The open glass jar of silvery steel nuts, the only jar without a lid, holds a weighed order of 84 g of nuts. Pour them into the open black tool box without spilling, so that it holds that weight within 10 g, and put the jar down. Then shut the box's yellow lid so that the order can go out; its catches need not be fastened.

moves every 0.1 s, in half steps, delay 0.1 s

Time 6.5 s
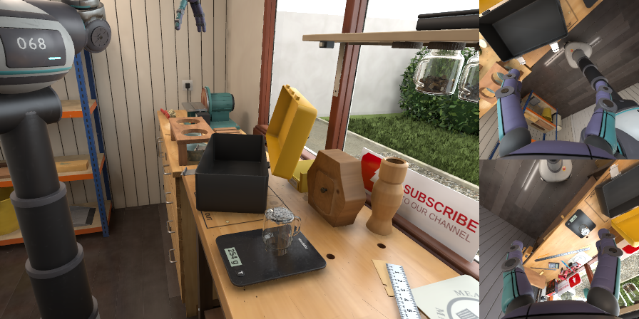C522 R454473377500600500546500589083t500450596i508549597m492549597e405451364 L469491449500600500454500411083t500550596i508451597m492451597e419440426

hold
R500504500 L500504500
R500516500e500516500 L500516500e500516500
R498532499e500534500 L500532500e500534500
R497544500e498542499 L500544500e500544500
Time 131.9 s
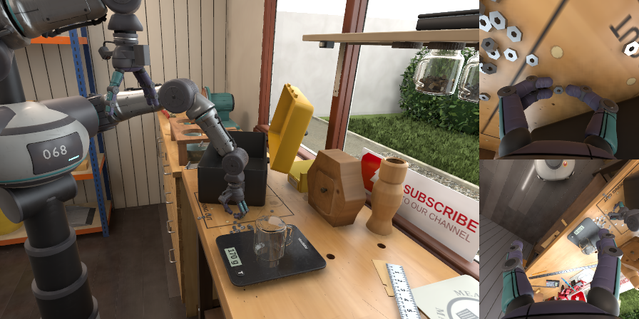C522 R454526377500600500546500589083t500450596i508549597m492549597e405503364 L500616431500600500421500561013t500512584i508488585m492489585e463531439

Lt500495500i500505500m500505500
hold
Lt500499499i500501499m500501499
Lt500499499i500501499m500501499
hold
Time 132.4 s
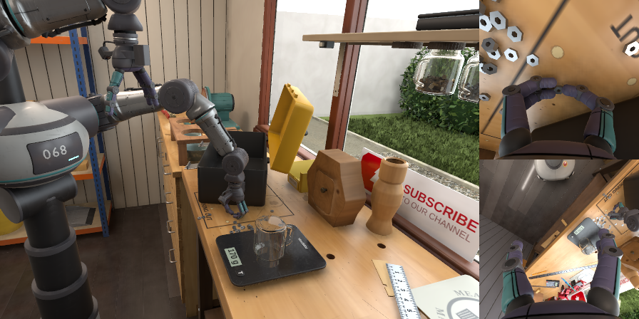C522 R454526377500600500546500589083t500450596i508549597m492549597e405503364 L500616431500600500421500561006t500509584i508492584m492492585e463532439

Li500501500
hold
hold
L498496499
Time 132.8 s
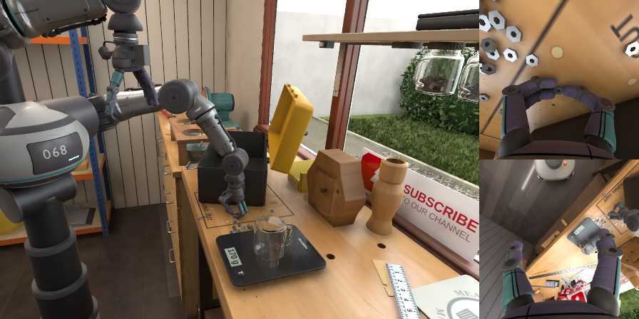C522 R454526377500600500546500589083t500450596i508549597m492549597e405504364 L500616431500600500421500561005t500509583i508493584m492492584e463532439

L498494499
L499492502t500499500
L499482502m500501500
L499448502t500499501i500501501m500502501
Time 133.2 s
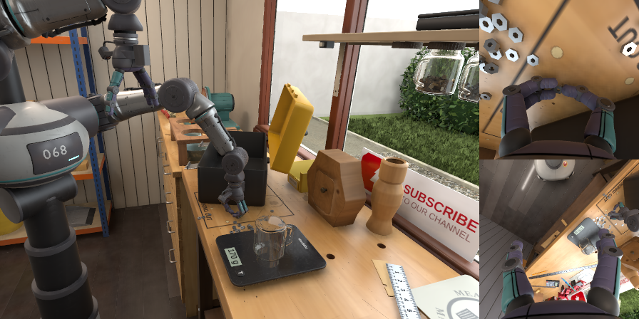C522 R454526377500600500546500589083t500450596i508549597m492549597e405504364 L499615430500600500421500561005t500508583i508493584m492492584e463531439

L498412503t500499500i500501500m500501500
L495396507
L496398512m500501500
L499406526t500498499i500501500m500502499
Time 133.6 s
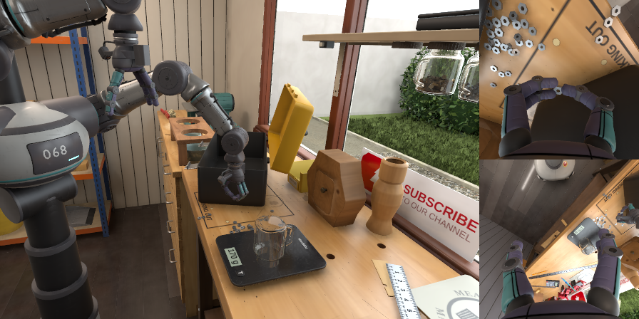C522 R454526377500600500546500589083t500450596i508549597m492549597e405504364 L499598431500600500421500561004t500508584i508493584m492492585e458519441

L499418546
L501446572
L502478590t500500501i500500501m500501500
L504512591m500502500
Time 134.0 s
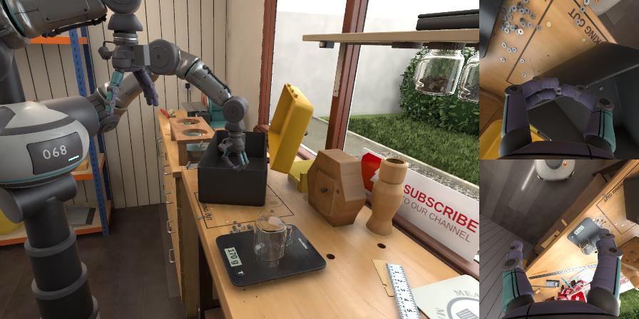C522 R454526377500600500546500589083t500450596i508549597m492549597e405504364 L499581441500600500421500561003t500507584i508494584m492492585e452509449

L503534576
L501528540
L499510512t500499499
L500500500m500502499
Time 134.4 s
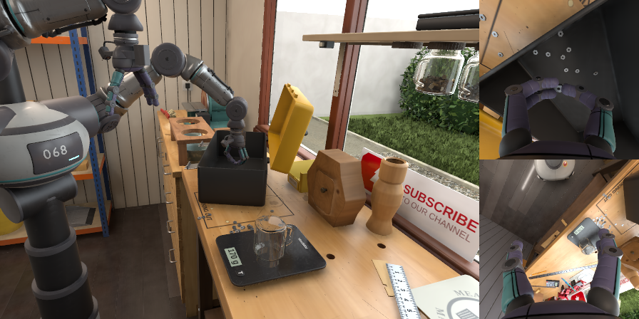C522 R454526377500600500546500589083t500450596i508549597m492549597e405504364 L500585456500600500421500561004t500508585i508494585m492493585e453512458

Lt500498499
hold
Lt500498499
hold
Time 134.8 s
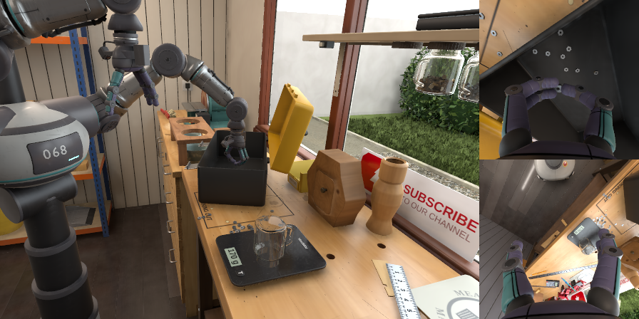C522 R454526377500600500546500589083t500450596i508549597m492549597e405503364 L500586457500600500421500561003t500508584i508494585m492493585e453512458

Lm500503499
hold
hold
Lm500503498
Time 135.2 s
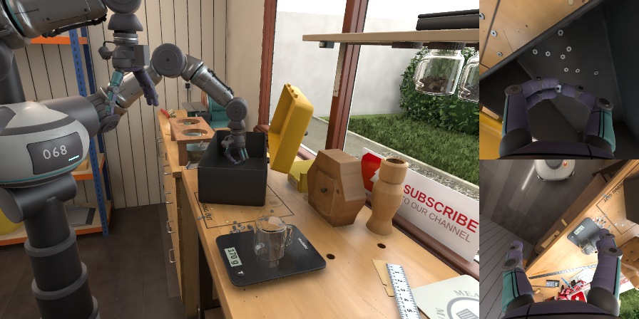C522 R454526377500600500546500589083t500450596i508549597m492549597e405504364 L500586457500600500421500561003t500507584i508494585m492493585e453512458

hold
hold
L499498502t500501499i500497500m500500498
L500494500t500504499i500494500m500497498
